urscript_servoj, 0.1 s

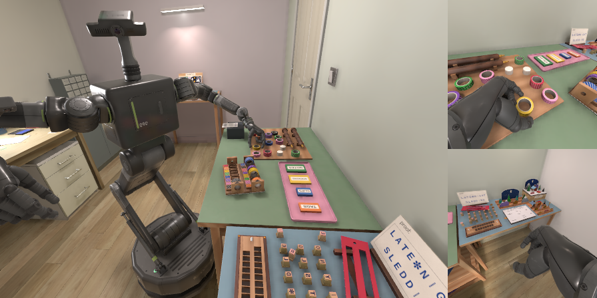R joints 55 112 -45 119 110 -46 35, 378 -413 285, 12 45 -88, 97 -26 0, 21, tips 15 21 125, 15 71 125, 6 43 75, -10 40 66, -21 39 60. L joints 117 123 -138 108 116 -25 -3, 306 466 24, 27 -60 -75, -91 -41 0, 34, tips 15 -13 124, 15 -80 126, 6 -43 75, -10 -40 66, -21 -39 59. Torso joints 263. Base. Camera 847 -412 547, -59 66 -46, 76 64 -6
servoj([0.9669, 1.9504, -0.7888, 2.0691, 1.9252, -0.8044, 0.6121]) # right
rq_move(199) # right
set_thumb([0.015, 0.021, 0.125]) # right
set_index([0.015, 0.071, 0.125]) # right
set_middle([0.006, 0.043, 0.075]) # right
set_ring([-0.010, 0.040, 0.066]) # right
set_little([-0.021, 0.039, 0.060]) # right
servoj([2.0400, 2.1458, -2.4099, 1.8820, 2.0173, -0.4296, -0.0568]) # left
rq_move(165) # left
set_thumb([0.015, -0.013, 0.124]) # left
set_index([0.015, -0.080, 0.126]) # left
set_middle([0.006, -0.043, 0.075]) # left
set_ring([-0.010, -0.040, 0.066]) # left
set_little([-0.021, -0.039, 0.059]) # left
set_torso([0.263])
set_base([0.000, 0.000, 0.0000])

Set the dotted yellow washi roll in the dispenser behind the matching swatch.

rq_move(200) # right
set_thumb([0.014, 0.022, 0.125]) # right
set_index([0.016, 0.071, 0.125]) # right
rq_move(185) # left
set_thumb([0.015, -0.018, 0.124]) # left
set_index([0.014, -0.076, 0.126]) # left
set_little([-0.021, -0.039, 0.060]) # left
set_base([0.000, 0.000, -0.0002])
